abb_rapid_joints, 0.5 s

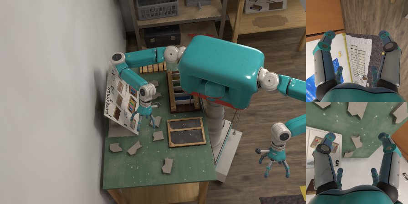R joints 54 76 -48 135 63 -85 63, 426 -296 143, 47 -2 -88, 88 12 46, 123, tips 0 -68 124, 68 0 124, 0 68 123, -68 0 124. L joints 63 101 -67 136 -113 68 -50, 398 420 146, 44 17 -88, -26 -92 -30, 124, tips 0 69 123, 68 0 123, 0 -69 123, -67 0 124. Torso joints 444. Base. Camera 1044 244 1509, -46 -33 -82, -45 89 -11
T_ROB_R: MoveAbsJ [53.9,75.9,-47.7,134.7,62.7,-84.6,63.4], vmax, fine, tool0;
T_ROB_R: g_MoveTo 122.7;
T_ROB_R: Set_thumb [0.0,-68.0,123.6];
T_ROB_R: Set_index [67.8,0.0,123.5];
T_ROB_R: Set_middle [0.0,68.1,123.4];
T_ROB_R: Set_ring [-67.9,0.0,123.6];
T_ROB_L: MoveAbsJ [63.0,101.4,-67.1,135.6,-113.3,67.6,-50.3], vmax, fine, tool0;
T_ROB_L: g_MoveTo 123.7;
T_ROB_L: Set_thumb [0.0,68.5,123.4];
T_ROB_L: Set_index [68.4,0.0,123.4];
T_ROB_L: Set_middle [0.0,-68.6,122.7];
T_ROB_L: Set_ring [-67.5,0.0,123.7];
Set_torso [443.8];
Set_base [0.0,0.0,0.0];

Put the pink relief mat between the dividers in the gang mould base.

T_ROB_R: MoveAbsJ [53.9,76.3,-47.5,135.4,62.7,-84.7,63.7], vmax, fine, tool0;
T_ROB_R: g_MoveTo 122.4;
T_ROB_R: Set_index [67.7,0.0,123.7];
T_ROB_R: Set_middle [0.0,68.0,123.0];
T_ROB_R: Set_ring [-67.2,0.0,124.2];
T_ROB_L: MoveAbsJ [62.9,101.9,-67.1,136.1,-113.3,67.4,-50.2], vmax, fine, tool0;
T_ROB_L: g_MoveTo 123.6;
T_ROB_L: Set_thumb [0.0,69.1,122.5];
T_ROB_L: Set_index [68.3,0.0,123.5];
T_ROB_L: Set_middle [0.0,-68.3,122.9];
T_ROB_L: Set_ring [-67.2,0.0,123.5];
Set_base [-30.8,5.0,-3.2];
